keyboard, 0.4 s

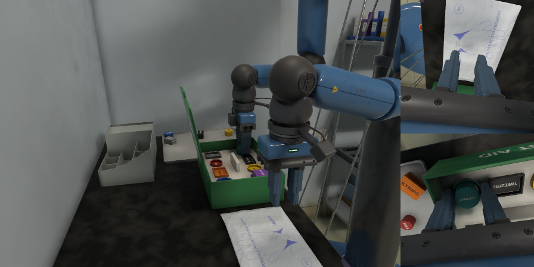R 120 367 835, 0 100 0, 14 0 -99, 41. L 144 310 463, 0 100 0, -99 0 -14, 26. Base. Camera 432, -2 35 94, 100 5 0

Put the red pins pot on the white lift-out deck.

R> a8 r35 w12
